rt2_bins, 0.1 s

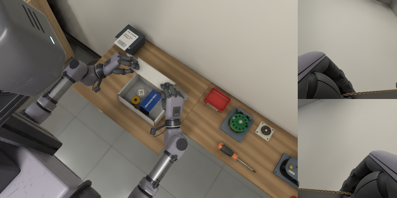R 519 -63 245, 56 79 -26, 42 0 91, 0, tips 14 39 124, 21 51 125, 5 53 125, -12 41 57, -27 39 52. L 518 79 245, 56 -79 -26, -43 0 -90, 0, tips 14 -39 124, 21 -51 124, 5 -53 125, -12 -41 58, -27 -38 53. Base. Camera 163 -250 1132, 29 21 -93, 61 -79 1

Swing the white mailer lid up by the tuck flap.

0 126 128 122 128 117 129 255 128 128 128 128 129 128 128 128 128 128 128 128 128 128 128 126 128 123 128 116 129 255 128 127 127 128 128 128 128 128 128 128 127 127 128 127 127 128 128 128
